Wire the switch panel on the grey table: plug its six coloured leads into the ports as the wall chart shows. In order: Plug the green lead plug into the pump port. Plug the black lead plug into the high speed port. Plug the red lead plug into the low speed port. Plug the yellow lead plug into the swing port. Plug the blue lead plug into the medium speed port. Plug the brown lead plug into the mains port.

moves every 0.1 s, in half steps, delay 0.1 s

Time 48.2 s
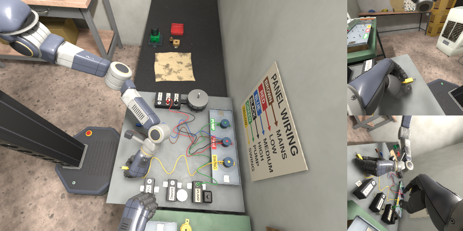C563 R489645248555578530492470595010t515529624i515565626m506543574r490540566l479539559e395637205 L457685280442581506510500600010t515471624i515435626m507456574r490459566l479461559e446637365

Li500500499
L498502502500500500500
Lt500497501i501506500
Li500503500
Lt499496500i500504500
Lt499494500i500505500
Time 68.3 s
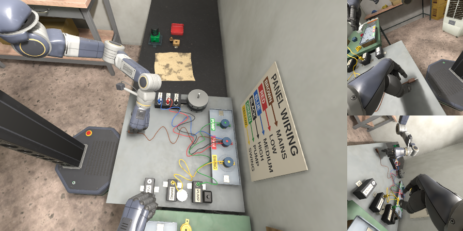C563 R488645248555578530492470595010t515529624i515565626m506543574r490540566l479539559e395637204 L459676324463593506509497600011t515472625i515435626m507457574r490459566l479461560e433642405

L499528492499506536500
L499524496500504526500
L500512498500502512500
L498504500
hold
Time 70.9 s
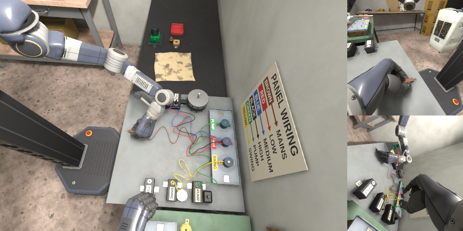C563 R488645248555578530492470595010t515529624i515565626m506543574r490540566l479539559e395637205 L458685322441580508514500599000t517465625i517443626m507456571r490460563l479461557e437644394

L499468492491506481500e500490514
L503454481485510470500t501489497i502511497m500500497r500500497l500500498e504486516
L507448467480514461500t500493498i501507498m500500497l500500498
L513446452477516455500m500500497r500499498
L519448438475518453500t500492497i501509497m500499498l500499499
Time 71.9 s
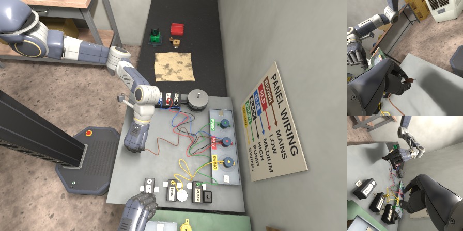C563 R488645248555578530492470595010t515529624i515565626m506543574r490540566l479539559e395637204 L469665296508598481545513588001t516465625i516442626m507455564r490458557l479459552e442639391

L525488425475518451500t502484495i503515495r500499499e503508469
L526496427475518451500e498514470
L526502431474516449500t501485495i502516494e492520473
L520510442475516453500
L516516457477514457500
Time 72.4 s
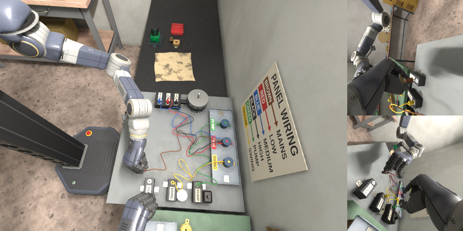C563 R488645248555578530492470595010t515529624i515565626m506543574r490540566l479539559e395637205 L478663275545578456564507577000t516464624i516442626m507455563r490457556l478458551e442641383

L510522472483512466500
L504524485488508475500t501490497i502511496m500499499
L499516496492504487500t501494498i501508498
Lm500500501
Lr500500501l500500501
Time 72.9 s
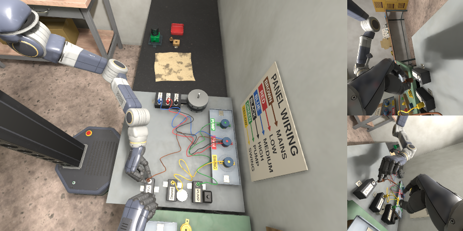C563 R488645248555578530492470595010t515529624i515565626m506543574r490540566l479539559e395637204 L480668268557560443571500571001t516465625i516442626m507455562r490457556l478458551e437649381

Lm500501502
Lt500491497i501509496l501501501
L500502500502500498500t501486495i503514494
L500504498501500496500t501483494i503516494
L498508498m500499499r500500499l500499499
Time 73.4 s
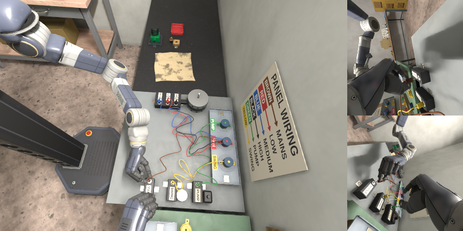C563 R488645248555578530492470595010t515529624i515565626m506543574r490540566l479539559e395637204 L481668268557560444571499571000t517465624i516443626m507456565r490457557l479459552e437649381

L498510500
L498510502m500500499
L498508502
L498508502
L496506503
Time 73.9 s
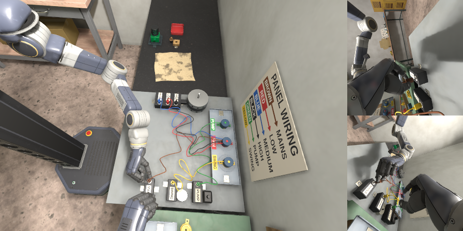C563 R488645248555578530492470595010t515529624i515565626m506543574r490540566l479539559e395637204 L481671268558559444570498571000t517464624i516442626m507455563r490458557l478458551e436650380

L498504502
Lt502481493i503520492m500500499r500499499
Lt503478491i504523490
L498502502t503474489i505526488
Lt504470487i506530485
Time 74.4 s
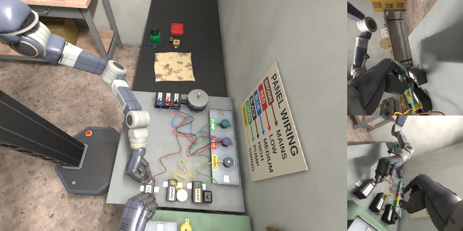C563 R488645248555578530492470595010t515529624i515565626m506543574r490540566l479539559e395637205 L481671268558559444571499571000t516464624i516443626m507455563r490457556l478458551e436650380

L501506504t505468484i507533482
L503510504
L505512505
L505516505t504469485
L505518505
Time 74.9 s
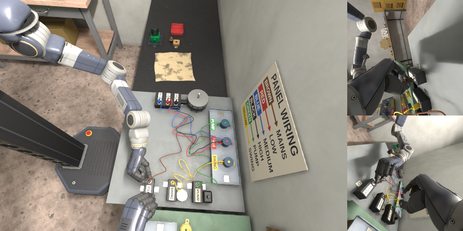C563 R488645248555578530492470595010t515529624i515565626m506543574r490540566l479539559e395637205 L481672268558559443571499571000t517463624i516442626m507455563r490457556l478458551e435650380

L505518505500500502500
L505522507
L505524507
L507528507
L507530507
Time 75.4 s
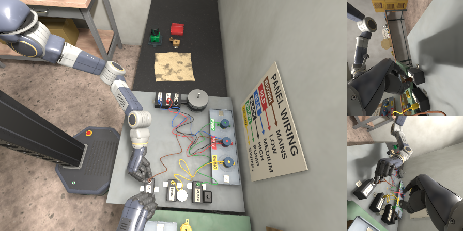C563 R488644248555578530492470595010t515529624i515565626m506543574r490540566l479539559e395637205 L481673269557558442571500571000t516462624i516442626m507455563r490457556l478458551e434651380

L507534507
L509536507
L511532508
L511534508504498501500t504471485
L511534508
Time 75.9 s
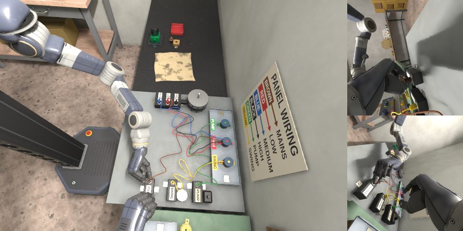C563 R488644248555578530491470595010t515529624i515565626m506543574r490540566l479539559e395637205 L481675269557557441571501570000t514460623i515440626m507455563r490457556l478458551e434652380

hold
hold
L502514502t504479491i505529488e510490500
L495498497508500499500t502493497i502511497
L495496495t499500500i500499500
L492494499t498501499i499497500
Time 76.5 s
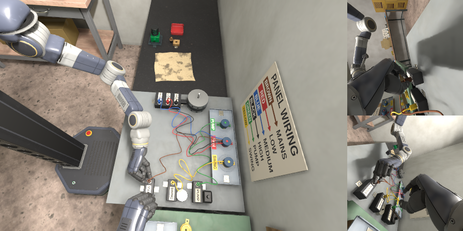C563 R488645248555578530492470595010t515529624i515565626m506543574r490540566l479539559e395637205 L481674269557558442571500571000t515461623i516439626m507455563r490457556l478458551e435651381

L480480513t498501499i499496500
L466464527t498502499i499496500
L450446546t500512500i500491499m500501505r500502503l501502502
L440434559502500500500t501521502i500485499r500501503l500501503
L435426566507500505500t501522501i500484499m499501508r500502506l500502506
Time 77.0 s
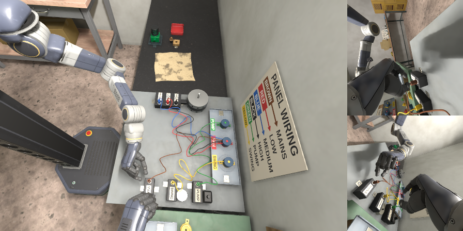C563 R488645248555578530492470595010t515529624i515565626m506543574r490540566l479539559e395637204 L475667274557559443571499570007t513467623i515433626m507456564r490457557l478459552e433652387

L435424566512500512500t501514501m499500506r500501504e507476544
L440426561517500520500t501507500m499500505l500500503e527458534
L447434554522500525500m500500503r500500502l501500502
L458448543520500523500r500500502
L470462529515500516500r500500502
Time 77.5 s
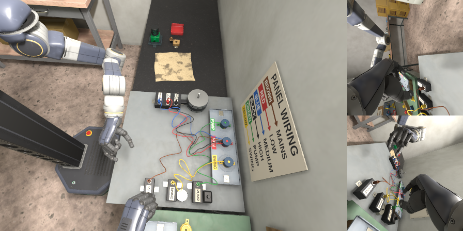C563 R488645248555578530492470595010t515529624i515565626m506543574r490540566l479539559e395637205 L458648290549572451571499571036t515489624i515417625m506457573r490459563l478460558e435645397

L484480515507500509500r500500502l500500501
L493494505503500504500
L498498502
hold
hold
